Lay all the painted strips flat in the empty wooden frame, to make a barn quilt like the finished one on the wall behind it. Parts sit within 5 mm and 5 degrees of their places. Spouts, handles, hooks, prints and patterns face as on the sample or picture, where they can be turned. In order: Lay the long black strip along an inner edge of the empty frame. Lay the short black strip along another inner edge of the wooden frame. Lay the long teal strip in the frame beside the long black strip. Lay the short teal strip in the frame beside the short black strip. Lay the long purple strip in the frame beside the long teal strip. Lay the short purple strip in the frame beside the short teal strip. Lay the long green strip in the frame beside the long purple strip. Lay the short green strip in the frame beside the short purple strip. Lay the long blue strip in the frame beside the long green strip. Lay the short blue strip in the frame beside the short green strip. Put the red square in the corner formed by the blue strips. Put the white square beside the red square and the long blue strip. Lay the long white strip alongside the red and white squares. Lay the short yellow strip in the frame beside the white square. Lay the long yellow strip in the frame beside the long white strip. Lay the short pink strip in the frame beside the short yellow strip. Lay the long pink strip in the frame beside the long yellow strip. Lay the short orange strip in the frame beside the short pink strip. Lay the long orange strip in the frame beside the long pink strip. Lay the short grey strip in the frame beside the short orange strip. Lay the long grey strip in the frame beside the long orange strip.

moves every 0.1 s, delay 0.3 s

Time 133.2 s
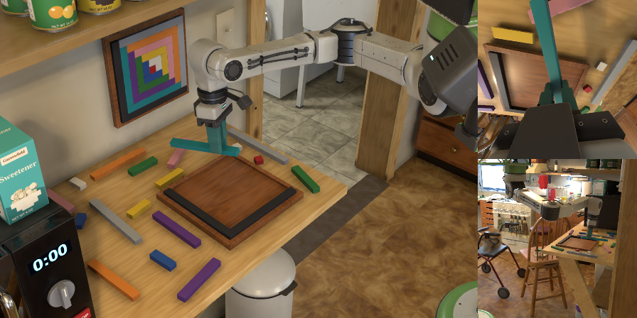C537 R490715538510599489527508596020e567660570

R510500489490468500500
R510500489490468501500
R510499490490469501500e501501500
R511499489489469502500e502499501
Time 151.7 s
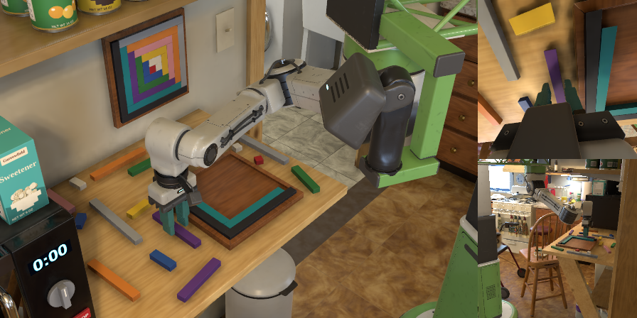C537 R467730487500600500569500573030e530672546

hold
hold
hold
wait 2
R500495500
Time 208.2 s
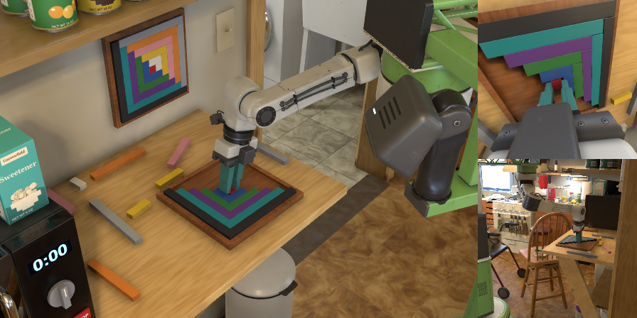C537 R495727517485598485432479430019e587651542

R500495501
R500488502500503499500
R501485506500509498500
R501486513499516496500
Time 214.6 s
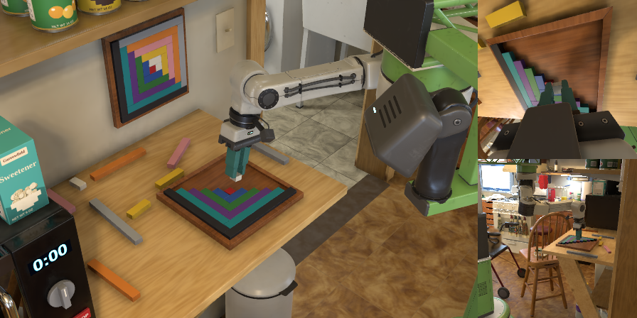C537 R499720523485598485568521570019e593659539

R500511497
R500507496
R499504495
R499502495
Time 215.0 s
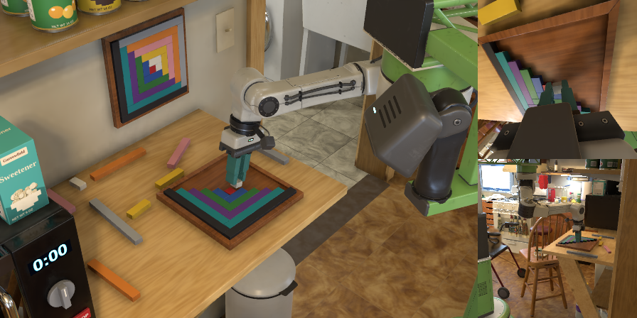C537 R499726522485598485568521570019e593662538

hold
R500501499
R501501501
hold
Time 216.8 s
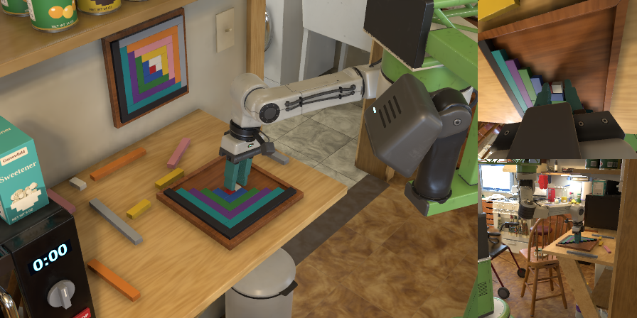C537 R498725520485598486568521571030e592660539

R447490504506499502500e450493506
R443494503506498502500e445495502
R441496503506498502500e443497498
R441497504507498502500e445496495
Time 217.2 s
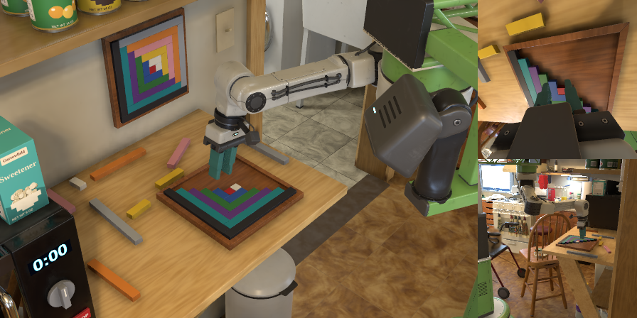C537 R487718521484598490566518573030e582657541

R442499504507498503500e447495492
R442499504507498503500
R441500504507499503500
R441501503507499502500e447497480
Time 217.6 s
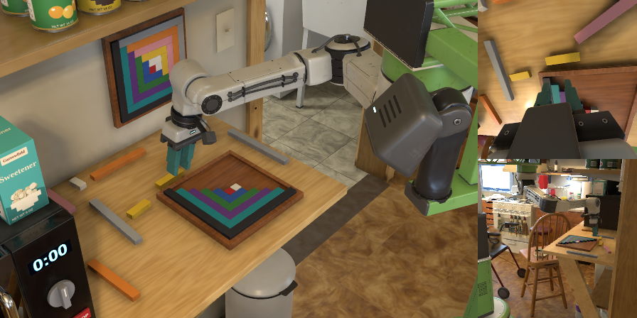C537 R463717522482598498564513576030e558655540

R442502503507498502500e446497476
R442503504507498502500e448497472
R443505504507498502500e449499467
R450506504506498502500e456500467
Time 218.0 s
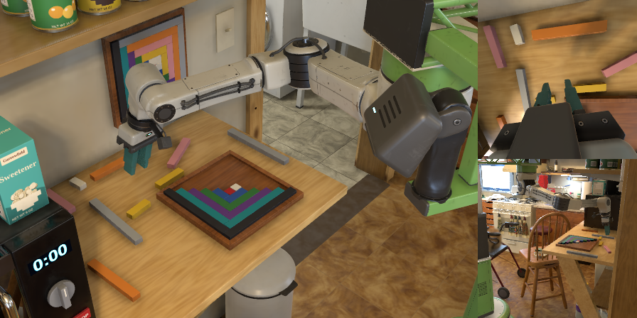C537 R435717523479597508561507579030e529653531

R460508503505499502500e463502469
R473510504504499502500
R484509504
R493507503
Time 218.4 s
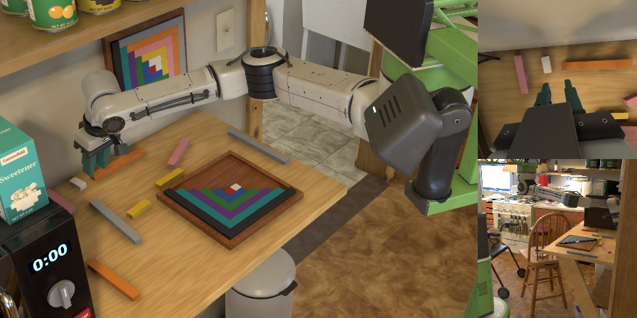C537 R415718524477596514559502581030e514653520

R497504502
R499502501501500500500
hold
hold
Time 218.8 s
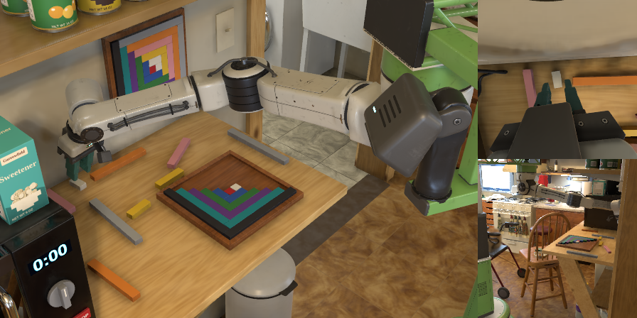C537 R406722525475595517558500581030e506654512

hold
R499506501
R497513502500501501500
R497515502
R498511502
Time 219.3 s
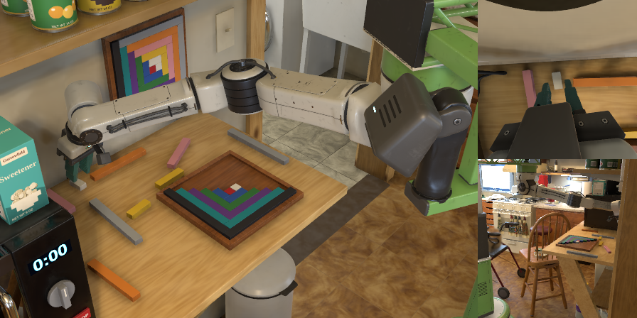C537 R406723525475595518558500581030e505655511

R498507501
R498504501
R499502501
hold
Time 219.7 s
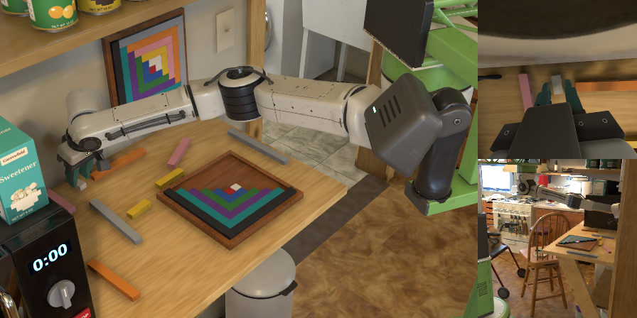C537 R405728526475595518559500581030e504658509

hold
hold
R501500500500500500470
hold
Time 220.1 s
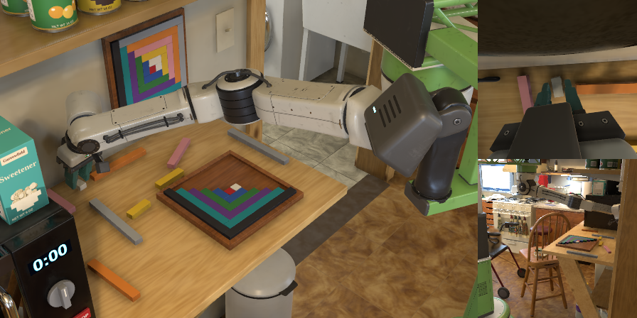C537 R404729527475595518559500581030e504659508

hold
hold
hold
hold
hold
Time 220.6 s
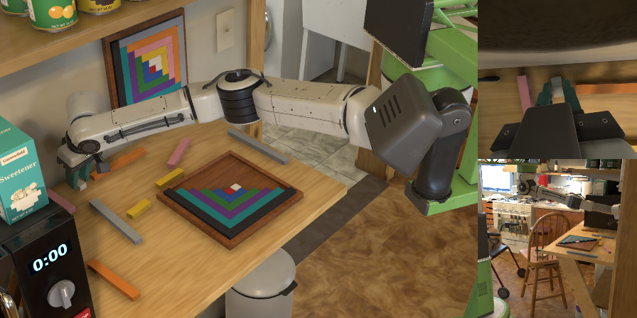C537 R404729527475595518559500581020e504659508

hold
R501495499
R503487497
R509478496499505499500
R517473496496512497500
R530474496494520496500
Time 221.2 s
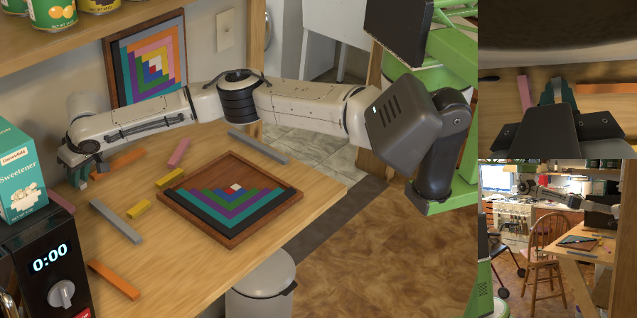C537 R405728526475595518559500581019e505658510

R544479497494526495500e524490526
R553486498494529494500e530492528
R557492499494530493500e533496526
R559497500495531493500e532502523
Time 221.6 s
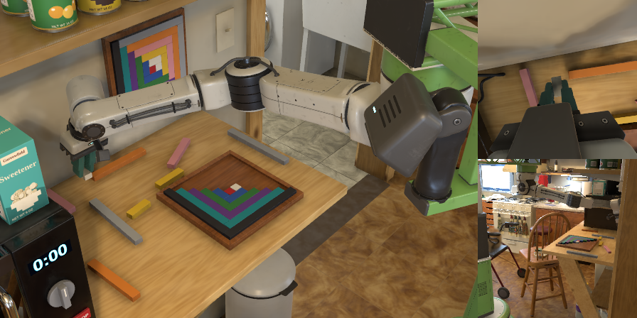C537 R414718525482597518575502566019e512653518

R559498500497531493500e532505520
R559499499498531492500e533504518
R559500499499531492500
R559501499500531492500e530498515
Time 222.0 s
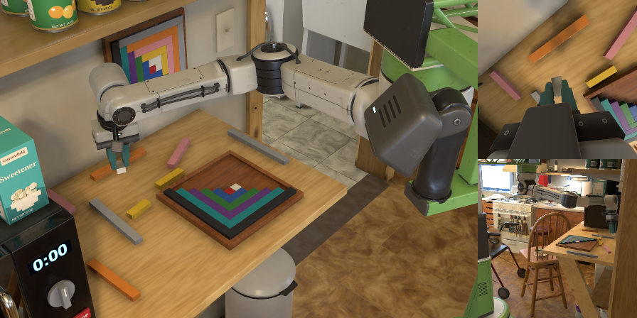C537 R438714525498599515596498529019e526653529

R558501498502531492500e530487515
R559502498503530491500e530476515
R559504497504530491500e530478513
R554505497505528492500e527479510
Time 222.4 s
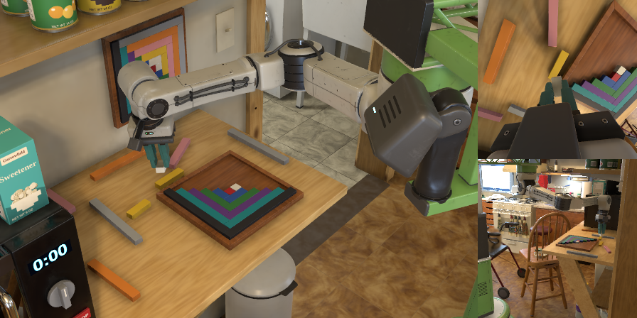C537 R459714524512598513599489490019e536654534

R546506497505524493500e522485507
R535507498504519494500e514492504
R523509499503513496500
R513508499502507497500
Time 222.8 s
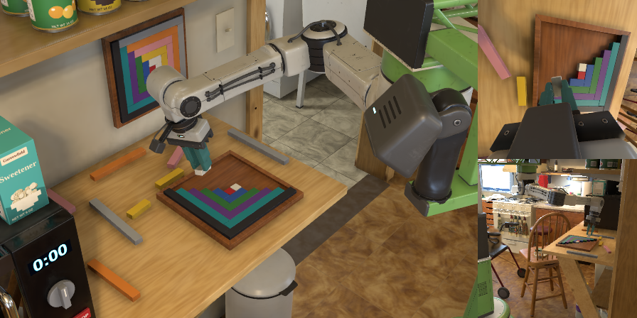C537 R485716524529595511582481446019e551644540

R505505499501503499500
R501502500
hold
hold
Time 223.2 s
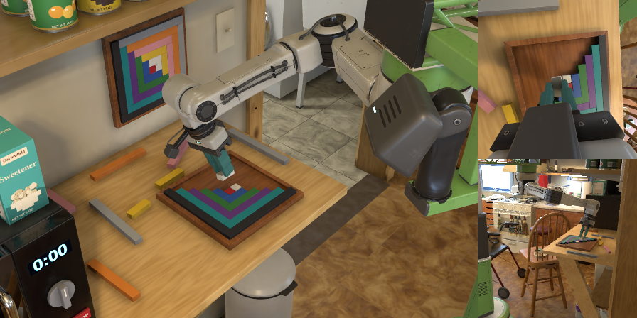C537 R494719523536593509571479432019e553644541

hold
R499507499
R499513498
R499514497
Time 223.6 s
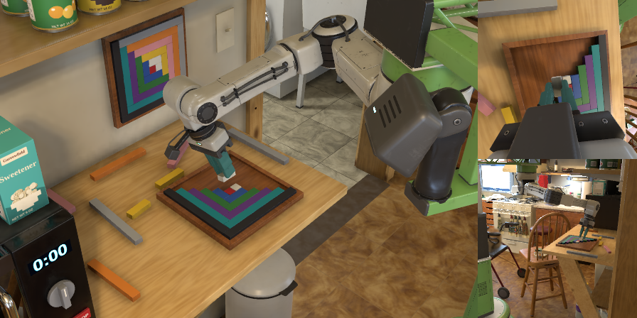C537 R494720523536593509571479432019e553644541

R499510497
R500507496
R501504495
R502502496
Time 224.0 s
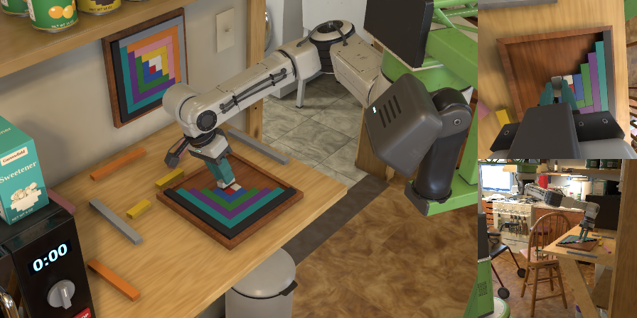C537 R493724522536593509571479432019e552647541

R501501497
R500501499
R499501501
R499501501
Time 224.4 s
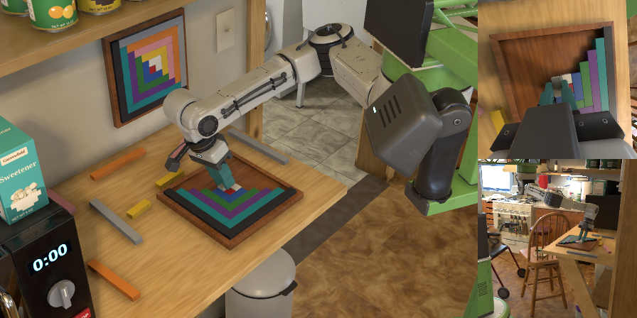C537 R494726521536593509571479432019e552649540

hold
hold
R500500500500500500512
hold
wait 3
